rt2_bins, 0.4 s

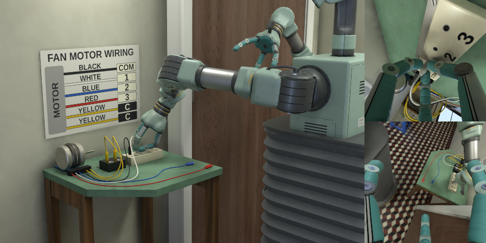R 391 -71 354, -6 77 -63, 100 4 -5, 142, tips 0 -82 147, 71 41 147, -71 41 147. L 680 220 52, 34 41 -84, -55 -64 -54, 10, tips 0 12 143, 12 -6 145, -11 -6 145. Base. Camera -655 1325 534, 69 -69 -22, -71 -71 0

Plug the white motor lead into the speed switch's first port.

0 128 128 128 128 128 128 0 128 128 128 128 128 128 128 128 128 123 127 151 107 107 135 242 128 127 128 128 128 128 128 128 128 128 128 128
